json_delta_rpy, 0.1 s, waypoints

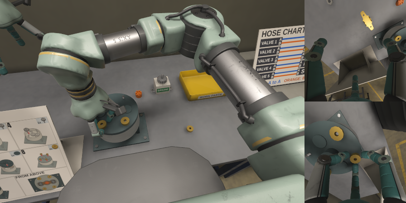R 354 100 170, 0 0 -100, -48 88 0, 34, tips 0 -25 146, 22 13 146, -21 13 147. L 554 288 308, 0 0 -100, 0 -100 0, 142, tips 0 82 147, 71 -41 147, -71 -41 147. Camera 100 -12 575, 60 -11 -79, -18 -98 0

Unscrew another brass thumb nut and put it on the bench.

{"right": {"position": {"x": -0.7, "y": -0.5, "z": -0.2}, "rotation": {"roll": 0.0, "pitch": -0.1, "yaw": 0.2}, "thumb": {"thumb_x": 0.0, "thumb_y": 0.6, "thumb_z": 0.0}, "index": {"index_x": 0.2, "index_y": 0.2, "index_z": 0.1}, "middle": {"middle_x": -0.3, "middle_y": -0.6, "middle_z": 0.1}}, "left": {"position": {"x": -0.1, "y": 0.4, "z": 0.0}, "rotation": {"roll": 0.1, "pitch": -0.1, "yaw": 0.0}}}
